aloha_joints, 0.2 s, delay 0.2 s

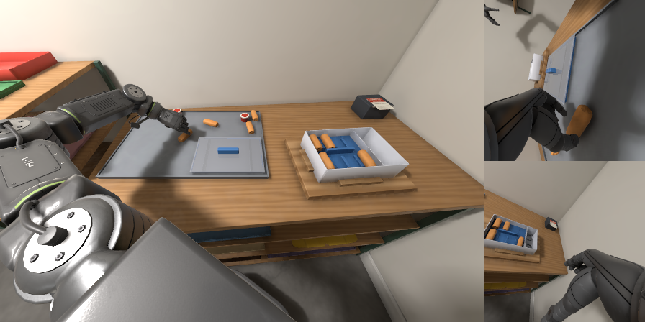R joints 15 132 18 107 -55 71 -154, 398 -315 389, 0 0 -100, 100 0 0, 81, tips 13 -10 103, 18 89 104, 3 90 105, -11 90 102, -24 88 86. L joints 98 93 -107 77 138 -65 -123, 439 541 46, 50 7 -87, -13 99 0, 22, tips 13 -15 104, 13 -63 106, 5 -37 62, -8 -33 56, -18 -33 50. Torso joints 620. Base. Head 33 48. Camera 117 43 468, 56 36 -75, 54 -84 0
[1.707, 1.630, -1.874, 1.350, 2.402, -1.141, -2.149, 0.28, 0.013, -0.015, 0.104, 0.013, -0.063, 0.106, 0.005, -0.037, 0.062, -0.008, -0.033, 0.056, -0.018, -0.033, 0.050, 0.257, 2.305, 0.310, 1.875, -0.952, 1.235, -2.683, 1.00, 0.013, -0.010, 0.103, 0.018, 0.089, 0.104, 0.003, 0.090, 0.105, -0.011, 0.090, 0.102, -0.024, 0.088, 0.086, 0.620, 0.000, 0.000, 0.000, 0.573, 0.844]

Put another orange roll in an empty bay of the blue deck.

[1.679, 1.621, -1.899, 1.341, 2.436, -1.106, -2.193, 0.28, 0.013, -0.015, 0.104, 0.013, -0.064, 0.106, 0.005, -0.037, 0.062, -0.008, -0.033, 0.056, -0.018, -0.033, 0.050, 0.257, 2.305, 0.310, 1.875, -0.952, 1.235, -2.683, 1.00, 0.013, -0.010, 0.103, 0.018, 0.089, 0.104, 0.003, 0.090, 0.105, -0.011, 0.090, 0.102, -0.024, 0.088, 0.086, 0.620, 0.000, 0.000, 0.000, 0.573, 0.844]
